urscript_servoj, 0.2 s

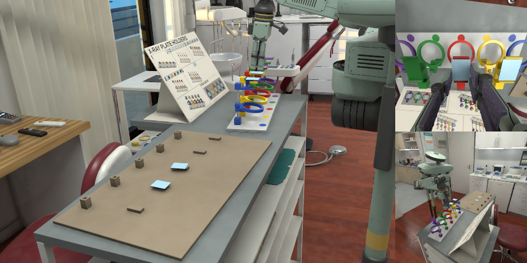R joints 80 113 -70 94 116 -99 -4, 676 -201 180, 13 6 -99, -45 89 -1, 30. Torso joints 617. Base. Camera -137 894 468, 67 -64 -37, -71 -70 -7
servoj([1.3890, 1.9708, -1.2210, 1.6445, 2.0171, -1.7210, -0.0764])
rq_move(192)
set_torso([0.617])
set_base([0.000, 0.000, 0.0000])

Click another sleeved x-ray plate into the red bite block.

servoj([1.3899, 1.9661, -1.2238, 1.6502, 2.0130, -1.7171, -0.0746])
rq_move(208)
set_base([0.000, 0.000, 0.0002])
